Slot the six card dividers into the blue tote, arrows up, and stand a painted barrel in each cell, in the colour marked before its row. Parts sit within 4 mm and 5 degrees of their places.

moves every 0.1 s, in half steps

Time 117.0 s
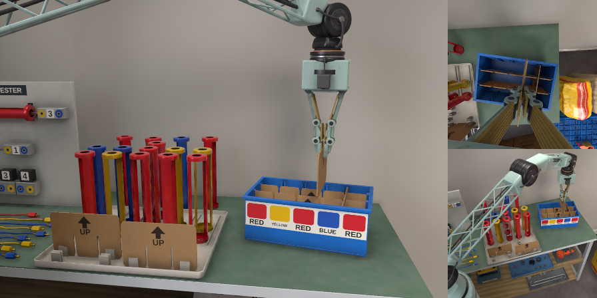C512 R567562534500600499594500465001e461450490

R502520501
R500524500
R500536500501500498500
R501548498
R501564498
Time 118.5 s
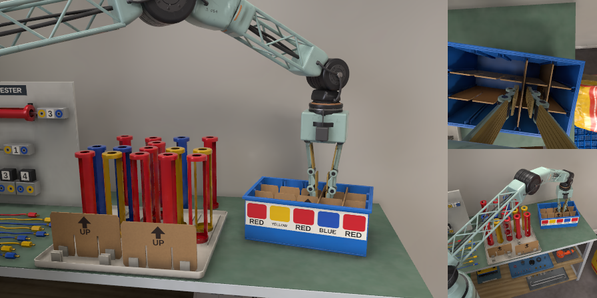C512 R568595534500600500594500465023e467467492

hold
hold
hold
R500486500
R500468500
R497446500
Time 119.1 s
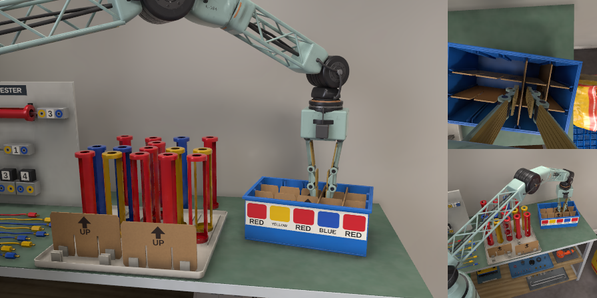C512 R568594534500600500594500465023e466465492

R492438497500502500500
R476446489500510500500
R456466479499516502500
R430482469499526504500
R409490461499532504500
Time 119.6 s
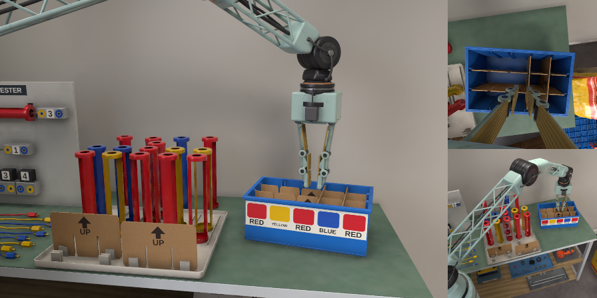C512 R559582530500600500589500455023e460446489

R397492454499536504500
R395492452498538506500
R395494452497540508500
R395494452497540508500
R393492453497538508500
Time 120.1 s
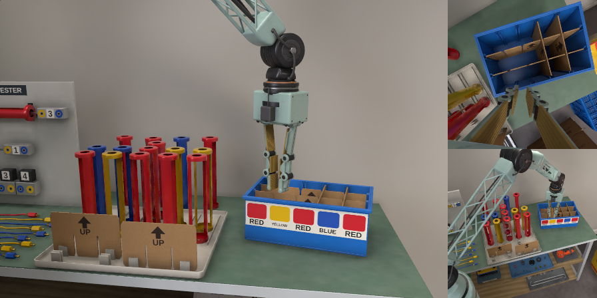C512 R532580518499600500569501427023e448421483

R395494452497538508500
R395494452497538508500
R395494452495538509500
R395494452497538510500
R395494452498538509500
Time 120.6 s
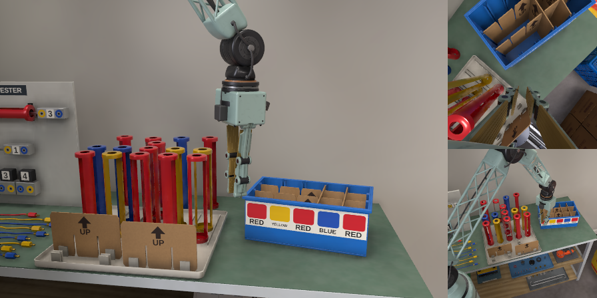C512 R504578506496600500540502408023e437404477

R397494451497538508500
R395494452497538508500
R397496454497538508500
R397496454497538508500
R401494454497536508500
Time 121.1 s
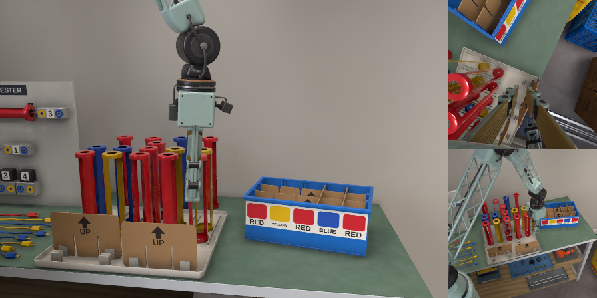C512 R477577493494600501506502400023e426391471

R410496459498534509500
R429502468498526509500
R450510477498518506500
R473516486498510506500
R489518494
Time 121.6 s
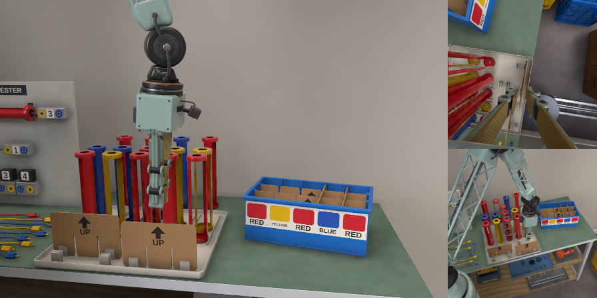C512 R460578486492600502485501401023e422386467

R498514499498502503500
hold
R500500500
hold
hold
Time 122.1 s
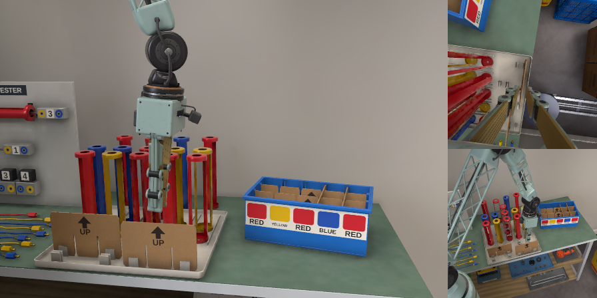C512 R460580485490600501484500401023e424388468

hold
R500512500
R500526500
R500542500
R500552500
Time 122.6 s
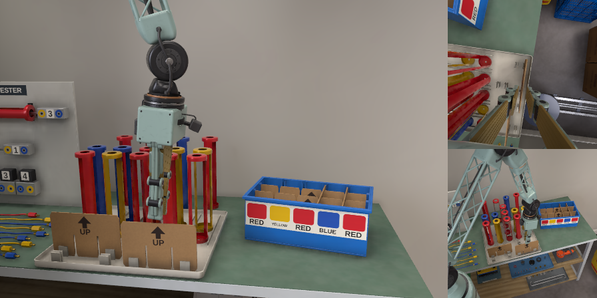C512 R460586485490599501484500401023e427391469

R500554500
R500550500
R500536500
R500524500
R500510500
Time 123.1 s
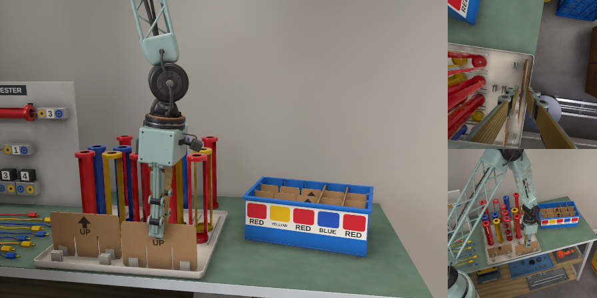C512 R460596486490599501484500401023e435399472

hold
hold
R500500500500500500477
hold
hold
hold
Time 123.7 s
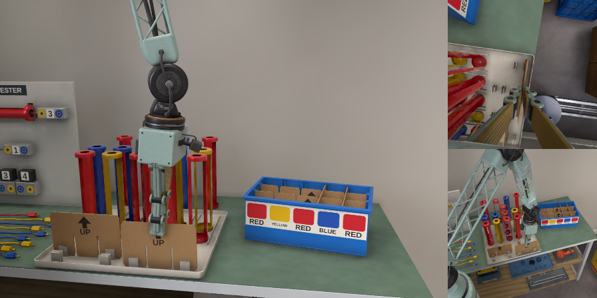C512 R460596486490600501484500401002e435399472

hold
hold
R500498500
R500488500
R500470500
R497442500
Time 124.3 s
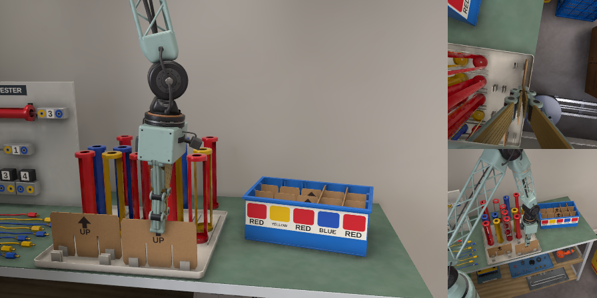C512 R460594486490600501484500401001e433397472

R500418500
R502402501
R508398503500496503500
R515400509500492503500
R526406515500488503500
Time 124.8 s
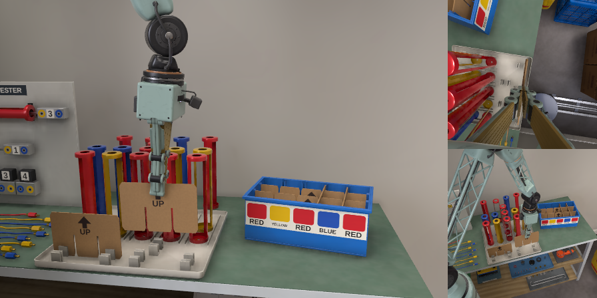C512 R461569486491600502487501401001e416381466

R539428522499484502500
R551452529499480502500
R564478539499474502500
R576494546500468500500
R585502550501464498500
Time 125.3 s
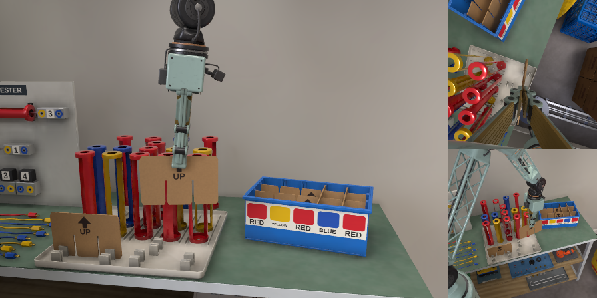C512 R473557493489599499504500400001e416381468

R589504551501464498500
R588502553502464497500
R590504554502462497500
R590502554502462497500
R591504552501462496500
